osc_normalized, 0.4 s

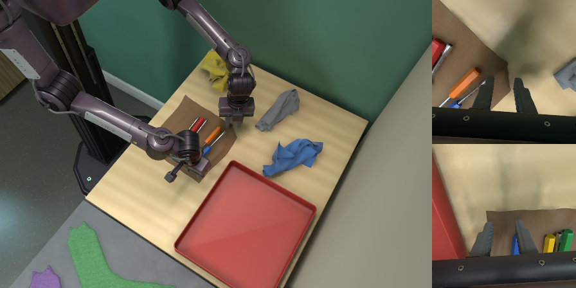R 484 -96 839, 0 11 -99, -100 0 0, 32. L 500 122 841, -1 -7 -100, 82 58 -5, 29. Base. Camera 799 -510 1957, -24 42 -88, 85 53 2

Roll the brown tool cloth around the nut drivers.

[-0.003, 0.004, -0.088, 0.000, 0.000, 0.000, 0.42, 0.035, 0.004, -0.077, 0.002, 0.006, 0.151, 0.47, 0.000, 0.000, 0.000]
